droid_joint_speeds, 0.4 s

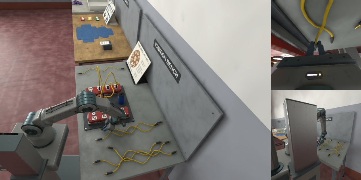R joints 89 53 19 99 -7 62 -159, 193 -391 47, 0 54 -84, -100 -1 -1, 14. Torso joints 562. Base. Camera -518 -511 1210, 70 -8 -71, -3 -100 9

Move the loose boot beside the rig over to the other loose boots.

[0.48, -0.06, 0.55, 0.26, -1.10, 0.10, -0.36, 1.00, 0.001, 0.000, 0.000, 0.000]
